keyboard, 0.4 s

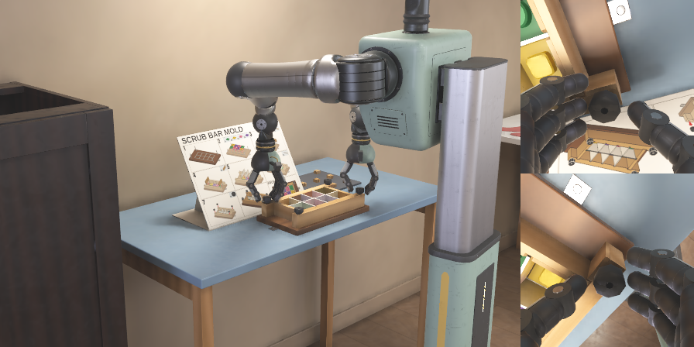R 314 716 2261, 0 100 -1, 99 0 -13, 35, tips 0 -27 145, 23 25 147, 0 25 146, -23 25 146. L 15 716 2179, 1 100 0, -94 1 -35, 35, tips 0 27 145, 23 -25 146, 0 -25 147, -23 -25 147. Base. Camera 1638, 0 28 96, 100 1 0

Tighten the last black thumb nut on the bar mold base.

R> d1 s2 q49 L> d1 s1 q48 x1
